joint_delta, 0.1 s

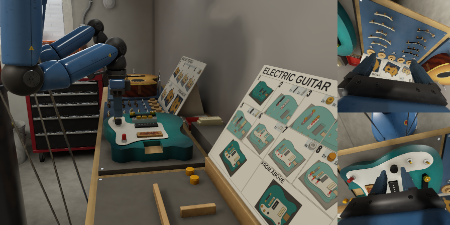R joints -32 -14 122 0 -108 41, 298 -77 979, 0 0 -100, 14 99 0, 39. L joints 21 -21 140 8 -98 -18, 352 286 1065, 37 0 -93, 0 100 0, 94. Torso joints 839. Base. Camera 151 -1036 1260, 32 90 -28, 94 -33 1

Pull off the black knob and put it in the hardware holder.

R501496488500516499500 B500500500
